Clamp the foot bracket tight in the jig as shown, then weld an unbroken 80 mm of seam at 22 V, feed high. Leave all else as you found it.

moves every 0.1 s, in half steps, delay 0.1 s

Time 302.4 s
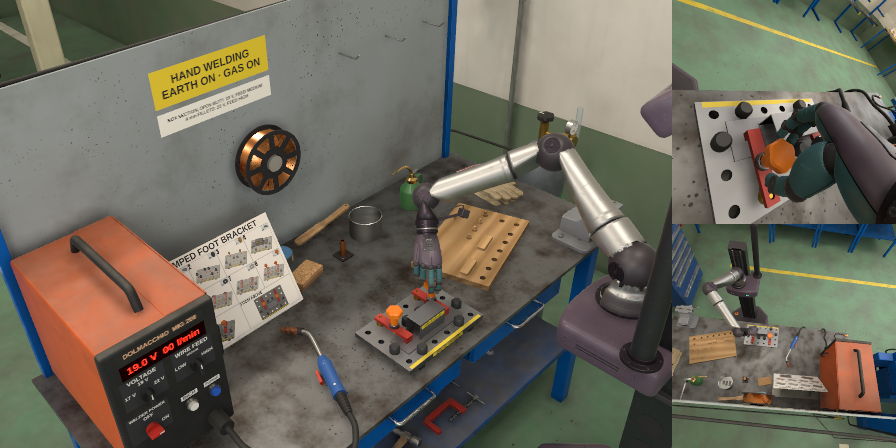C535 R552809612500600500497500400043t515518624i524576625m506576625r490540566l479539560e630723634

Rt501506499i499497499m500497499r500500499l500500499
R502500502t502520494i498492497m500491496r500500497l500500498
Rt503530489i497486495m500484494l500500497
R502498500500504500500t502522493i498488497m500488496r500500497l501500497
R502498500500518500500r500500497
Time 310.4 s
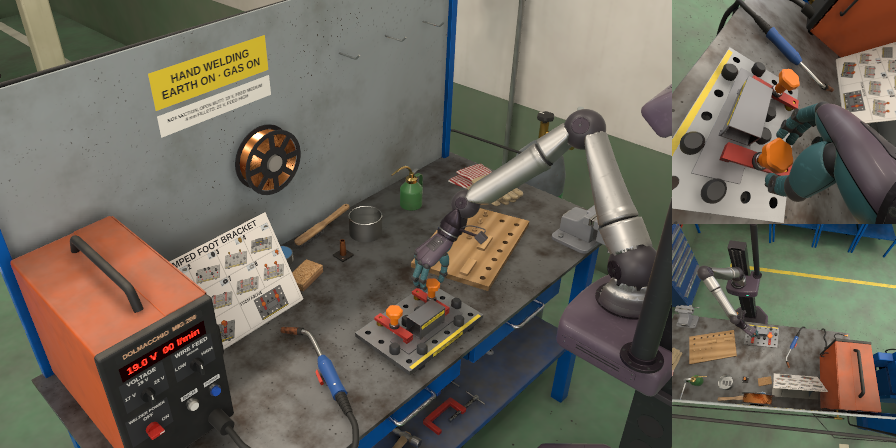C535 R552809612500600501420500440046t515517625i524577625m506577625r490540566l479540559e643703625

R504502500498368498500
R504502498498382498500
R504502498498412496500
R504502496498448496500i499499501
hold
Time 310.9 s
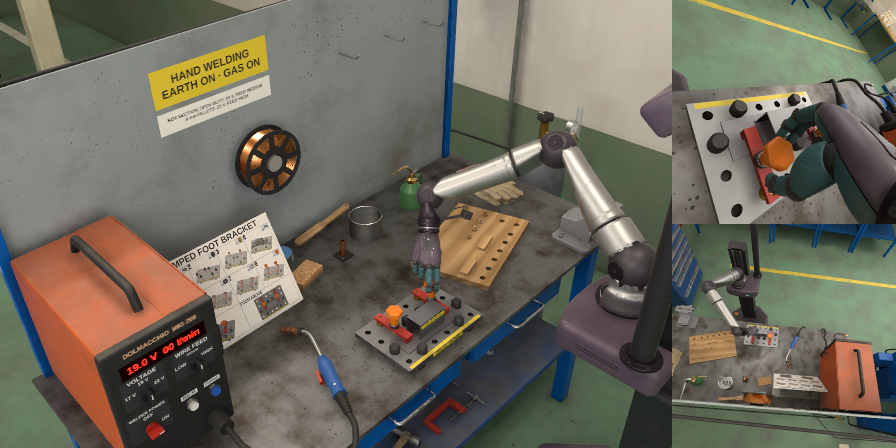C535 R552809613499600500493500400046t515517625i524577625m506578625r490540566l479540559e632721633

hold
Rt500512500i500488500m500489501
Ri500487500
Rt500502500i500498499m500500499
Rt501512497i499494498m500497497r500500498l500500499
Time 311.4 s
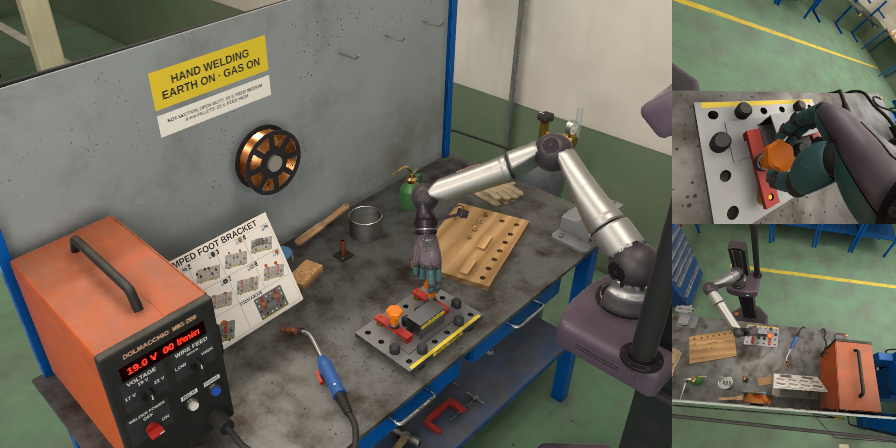C535 R552809612500600499498499400036t515521625i524572627m506573627r490540566l479540559e629723633

Rt502526492i498488496m500490495r500500497l500500497
Rt503533488i498482495m499484495r500500497
R502500500500510502500t503531489i498481495m499484495r500500497l501500498
R502498500500524502500t503533488i498479494m499481494r500500497l501501498
R502498500500554500500i497479494r500500497l501501498
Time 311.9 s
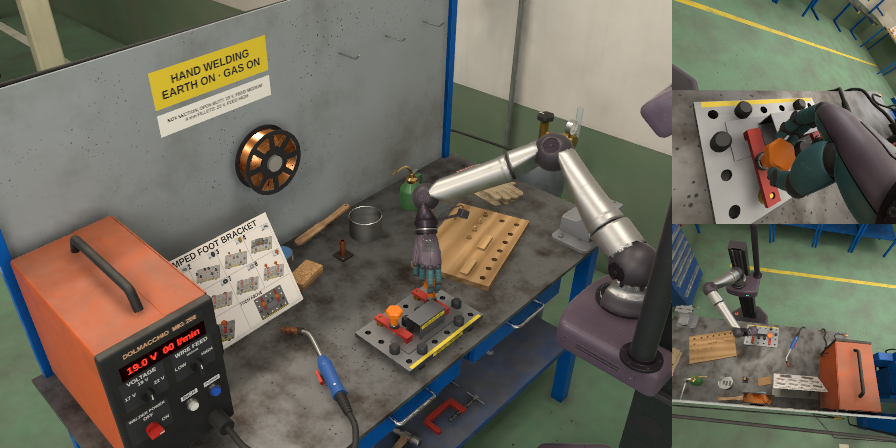C535 R552810613500600500495500400034t515524624i525572626m506574625r490540562l479540556e629723633

R502498500500590500500r500500497l500500498
R502500500500620500500r500501497l500500498
R502500500500634500500
R502500500500640500500t503534487r500501498l500501498
R500500500502640500500
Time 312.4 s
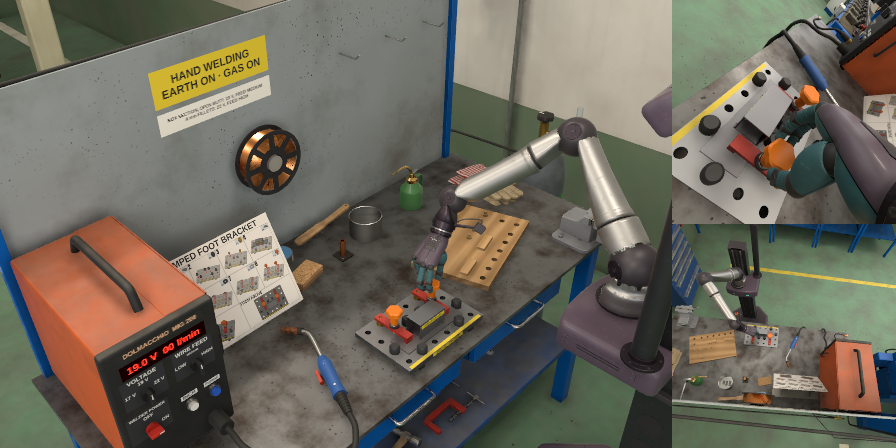C535 R552810612501600500429500430034t515524624i524572626m505573625r490541558l479541553e641711631

R500500502502630502500
R502500504502612502500m500483495r500501499l500501499
R502500504502596502500
R502500504502584500500
R502500504502572500500r499501499
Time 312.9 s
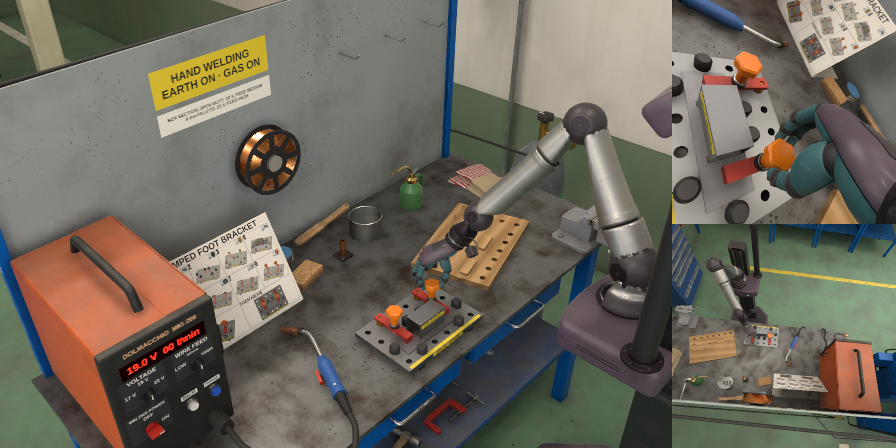C535 R552810612500600499401500510034t515523624i524571625m506573625r490542557l478542551e637691608

R502500506502560500500
R502500506502552500500
R504500506502548500500
R504502506502548500500
R504502506502548498500
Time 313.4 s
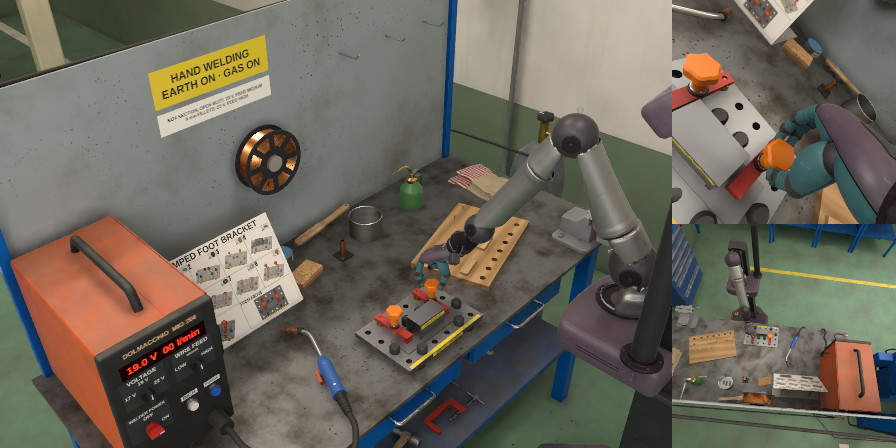C535 R552810612500600499414500551034t517523624i524571625m506572625r490542556l478542551e623685583

R504502506502546498500
R504502504502544498500t500535487m500485495r500501500
R504502504502544498500
R504502504502544500500
R504500504502544500500
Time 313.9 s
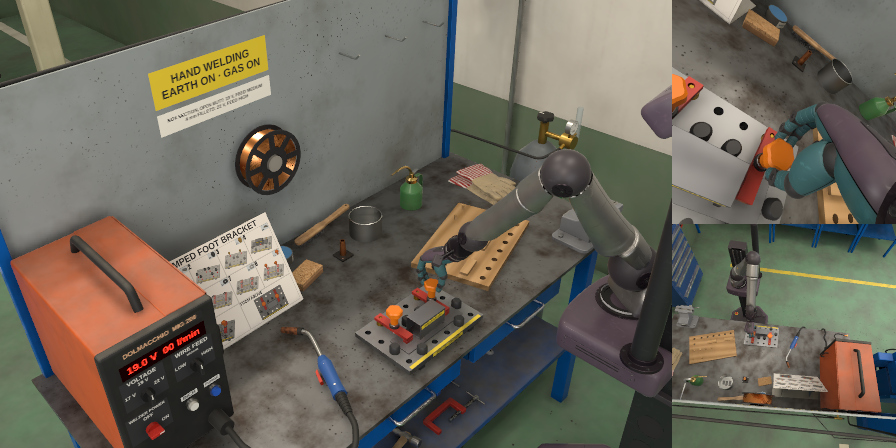C535 R552810612500600499437501578034t517523625i525571625m506572625r490543556l478542551e610690552

R504500506502548498500e450612346
R504502506502562498500t499535487m500485495
R504500506502576498500
R504500504502588498500
R504500504502606496500
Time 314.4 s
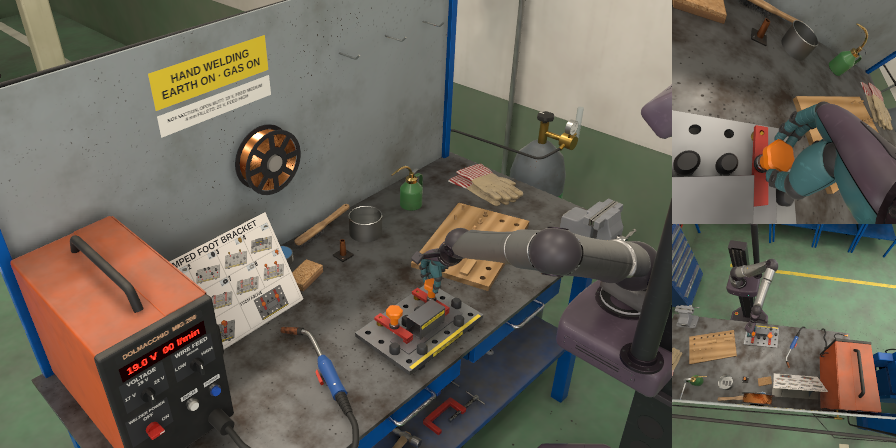C535 R552810612499600499477501597034t515522625i524570625m506571625r490543556l478542551e599715519

R506500504500624496500i497483495m500486495
R506500504502636496500e441630527
R508500504502636496500
R508500504500624496500e438562585
R508500502498604496500t506536487
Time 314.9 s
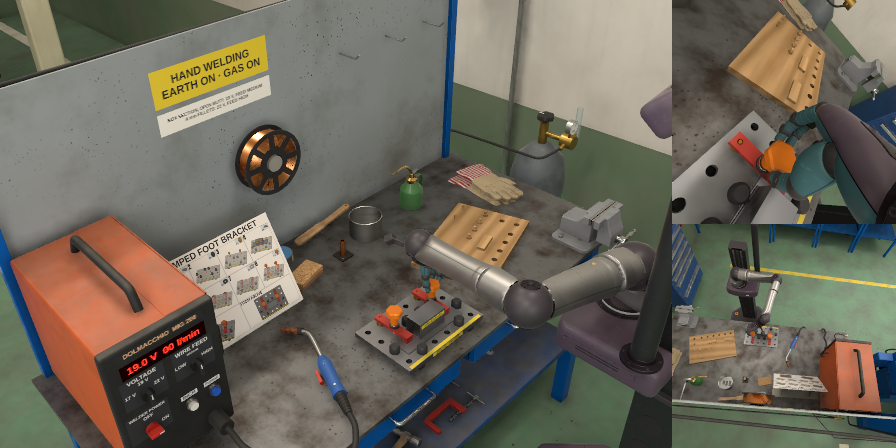C535 R551810612498600500563501577034t511522624i524569625m507572625r490543556l478542551e589745515

R508500502498566496500
R508498500498532496500t508536487
hold
hold
Rt509536486
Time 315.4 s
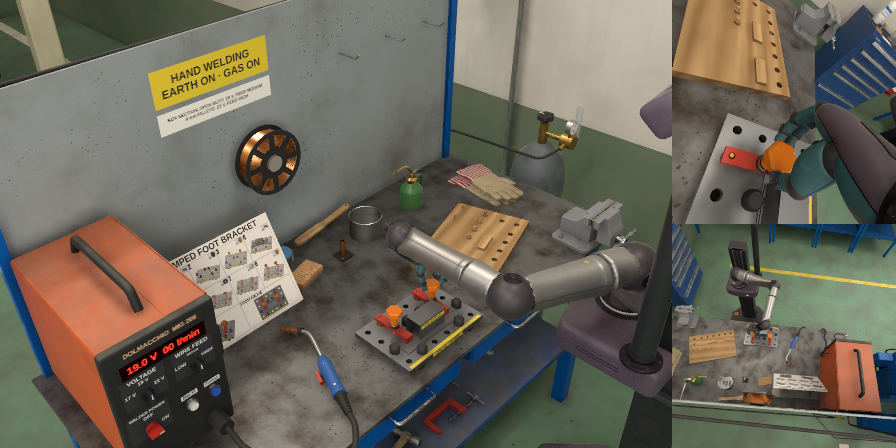C535 R551810613499600500588501548034t511522624i524569625m507572625r490543556l478542551e582749526

Rt508535488
Rt503518496i499492498m500493498
Rt499500500i500501500m500501500
Rt499498500i500502500m500502500
R506500500t499497500i500504500m500504500
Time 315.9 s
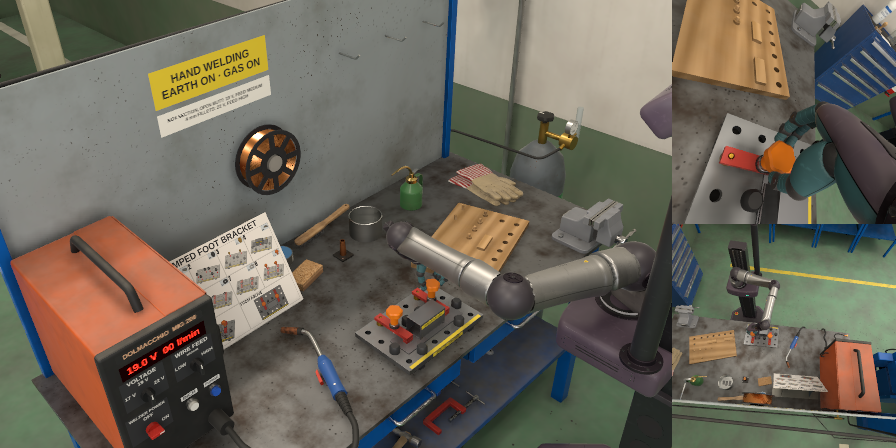C535 R552810613499600500588501548037t512519625i524570625m506573625r490543556l478542551e582749526

R504500500500500498500t501494499i500507500m500507500r500499502l500499502
Rt502496499m500504500r500497504l500499503
R504500498t503498500m500501500r500498507l501498505
Rt502501500l500499503
R502500498500490500500t501502500i499500500r500500504l501498503
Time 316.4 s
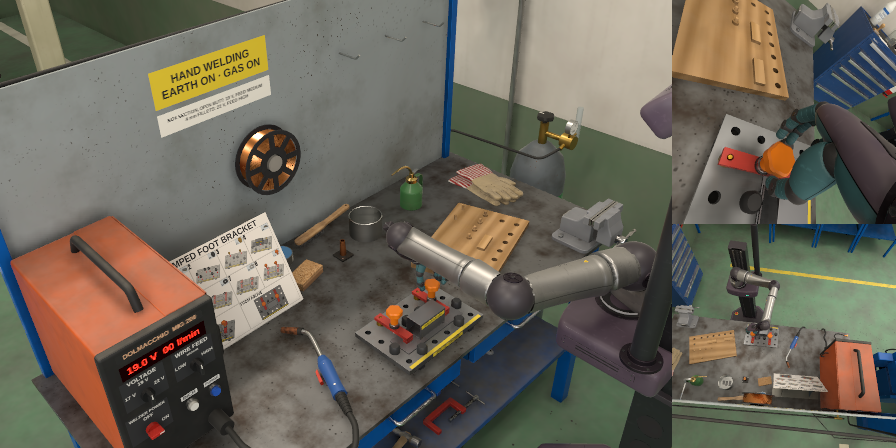C535 R552810613500600500588500548049t514514624i524577625m507578625r490540562l478540555e582750526

R502500500500474500500t501502500l501499503
R502498500500442500500r500500502
R502498500500406500500r500500502l500500502e542482426
R502498498500378500500
R504498498500364500500
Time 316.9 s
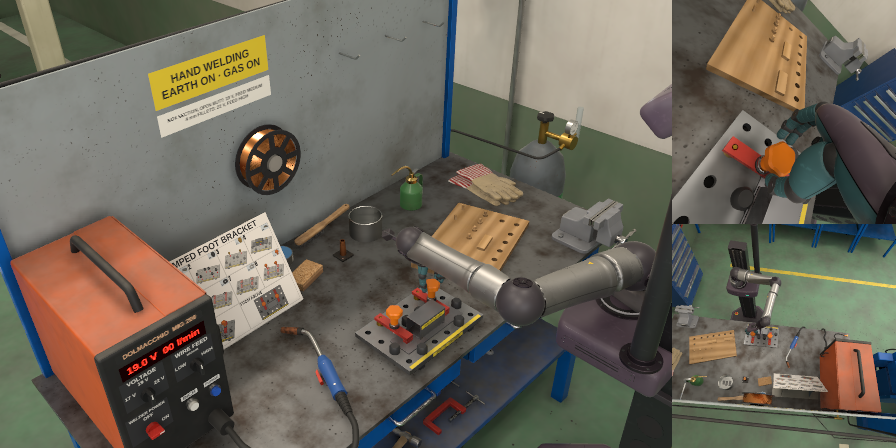C535 R552810613500600499555501583047t515516624i523577625m507578625r490540566l478539559e588746516

R504498500502368502500e558396459
R506498500502380502500
R506498502504392502500
R504498500504412502500
R504498502502430502500
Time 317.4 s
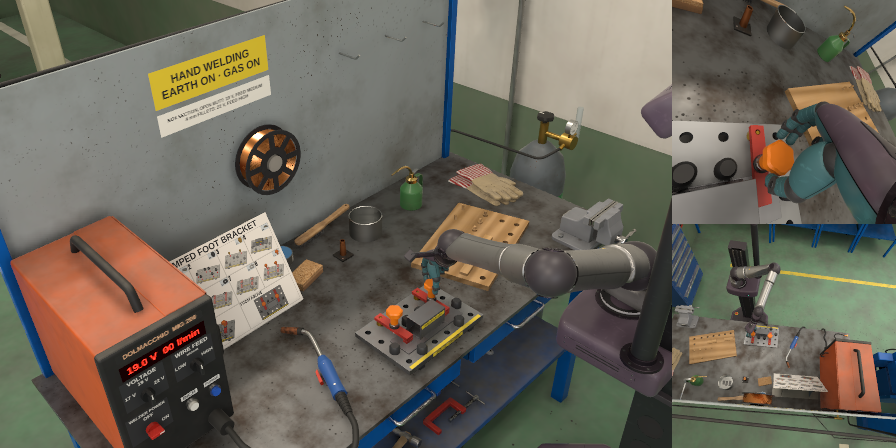C535 R552810613500600499477501597047t515516624i523577625m507578625r490540566l478539559e597724514

R504498500502442500500
R504498500500448500500
R504498498500450500500
R502496500500452502500
R502494500500452502500
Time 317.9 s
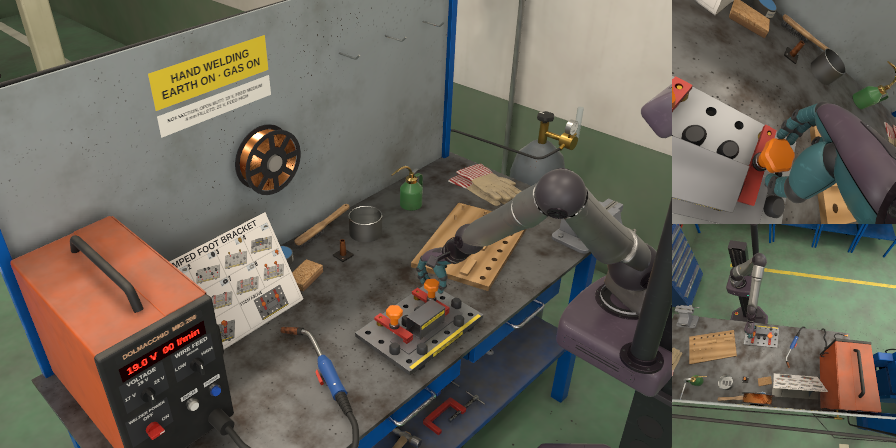C535 R552811612501600499438501579047t515516624i523577625m507578625r490540566l478539559e606695542

R500492500500454502500
R500492498500454502500
R500494498500456502500
R500496498500456502500
R502496498498454502500
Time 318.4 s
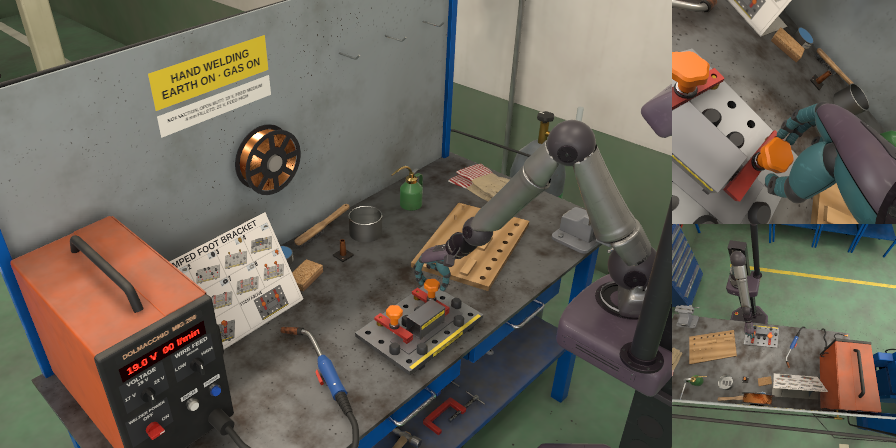C535 R552810613501600501415500553047t515516624i523577625m507578625r490540566l478539559e619685575

R502498498498446502500
R502498500498438502500
R502498500498434502500
R502496500498426500500e571548627
R502498500498406500500e569570633
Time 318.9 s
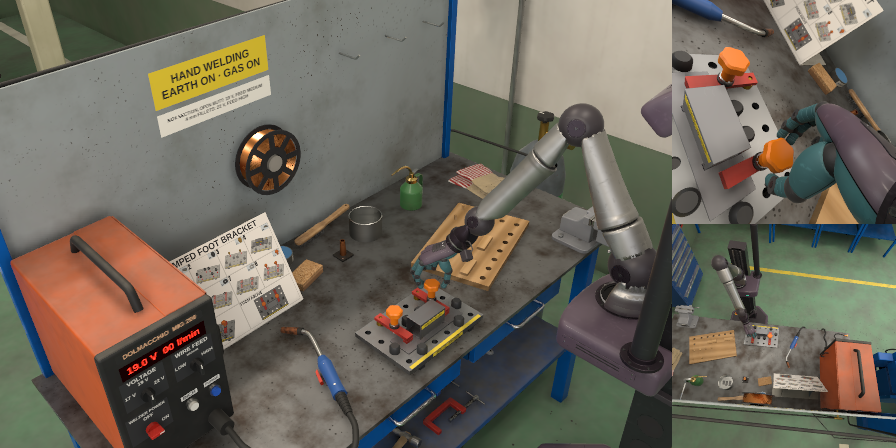C535 R552810612500600501401500513047t515516624i523577625m507578625r490540566l478539559e632688601

R502498500498384500500
R502498502496368502500
R504498502496362502500
R504500502496360500500e468606574
R504502500498364498500
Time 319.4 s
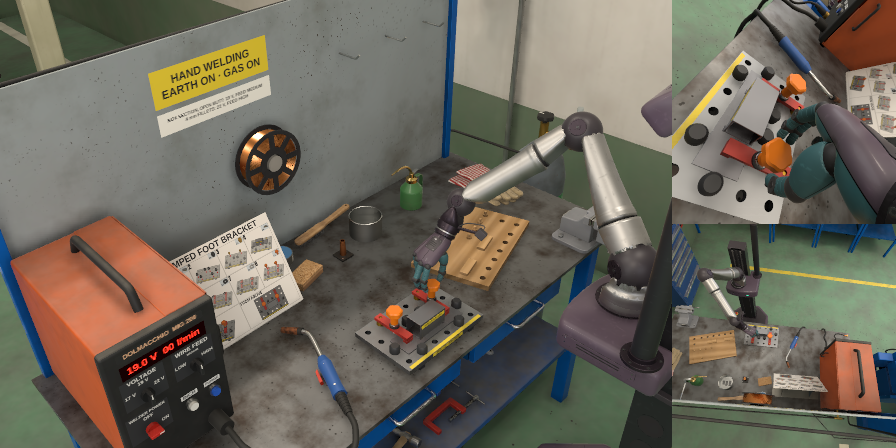C535 R552809613499600501428500431047t515516624i523577625m507578625r490540566l478539559e643706627

R504502498498376498500
R504504496498398498500
R506502496498434496500
Ri501499500
hold
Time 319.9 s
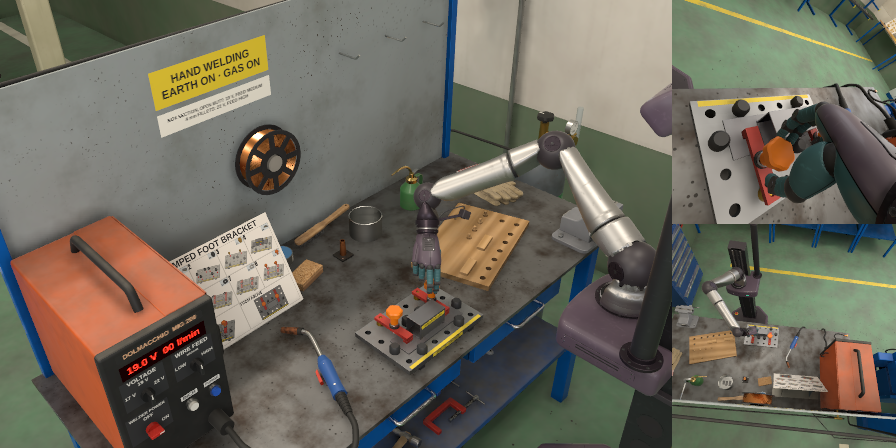C535 R552810613499600500495500400047t515516624i523578625m507578625r490540566l478539559e630721633

Rt500507500i500493500m500493500
Rt500512500i500488500m500488500
R502500500500500500500t500511500i500488500m500498500
Rt500501500i499498499m500498499
Rt501515496i498493497m499492497r500500498l501500499
Rt503528491i497486496m499485495r500500497l501500497
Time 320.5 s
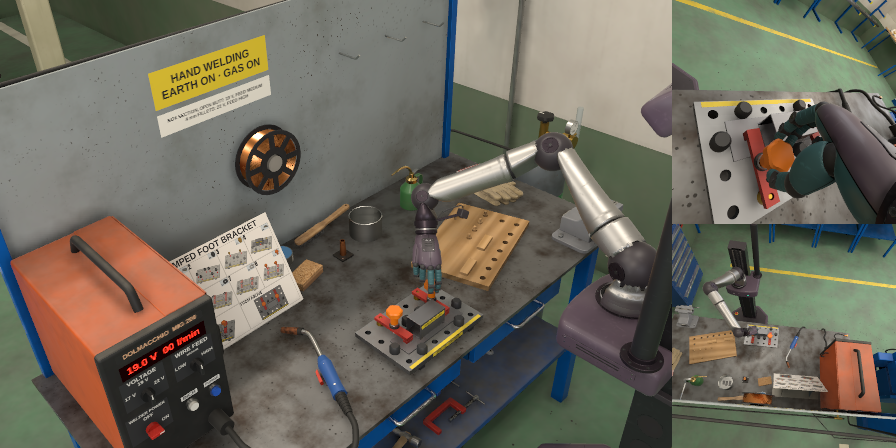C535 R552810612500600500498500400037t515522625i525572626m507575626r490540566l478539559e629722633

R502500500500504500500t503532488i498481495m499482494r500500497
R502500500500518500500t503531489r500500497l501500497
R502500500500540500500t503532488i497480494m500480493r500500497
R502500500502576500500r500500497l501501498
R502500500502608500500r500500497l500500498
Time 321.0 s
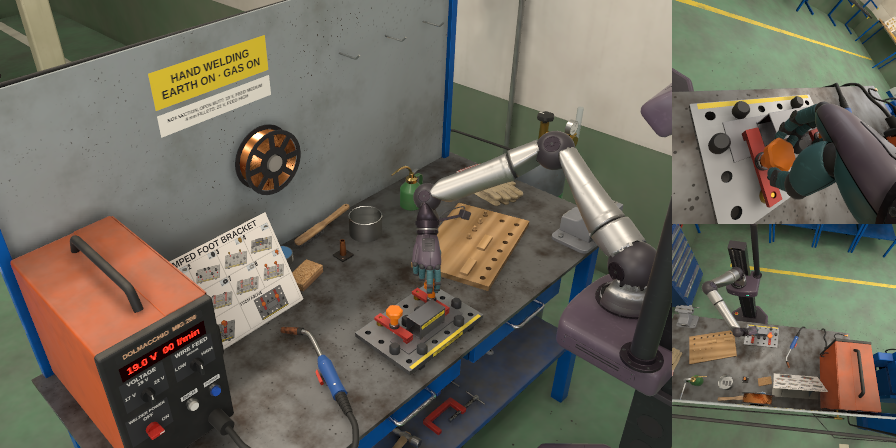C535 R552810612500600500488500401034t515524624i525572625m506573625r490540562l479539555e631721633

R502500500500630500500
R500500502500638502500i498481495m499482494r500501497l500500498
R500500502500642502500
R500500502502636502500
R502500502502620502500t502534488r500501499l500501499
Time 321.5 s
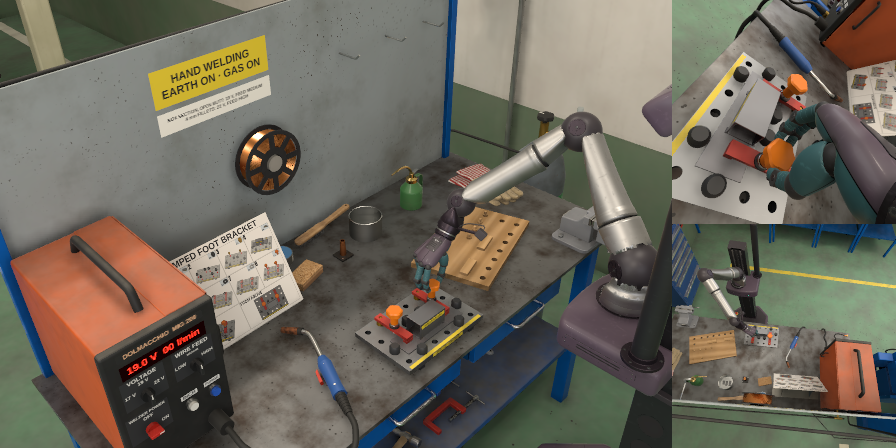C535 R552810612501600500415500448034t516523624i525571625m506572625r490541558l479540552e642704625

R502500504502604500500
R502502504500592500500
R502500504502578500500r499501499l500501499
R502500504502564502500
R502500504502554500500
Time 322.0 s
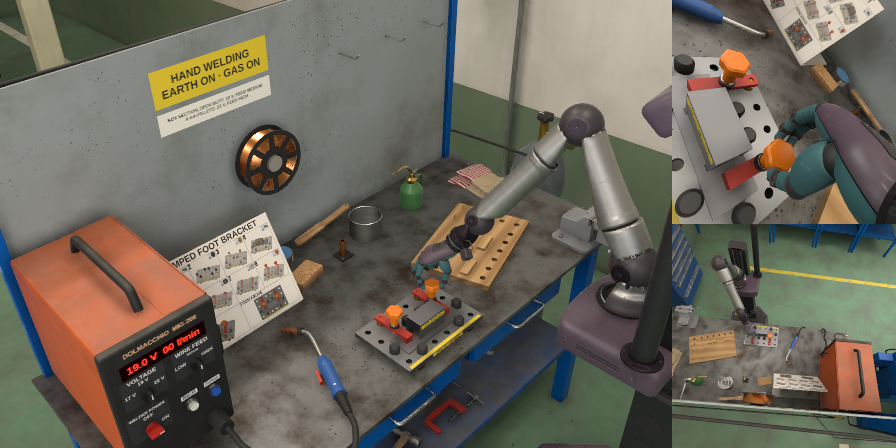C535 R552810612500600499403501524034t515523624i525571625m506572625r490542557l478541551e631687599

R502502506502550500500
R502502506502550498500
R504502506502550498500
R504502506502546498500
R504504506502544500500
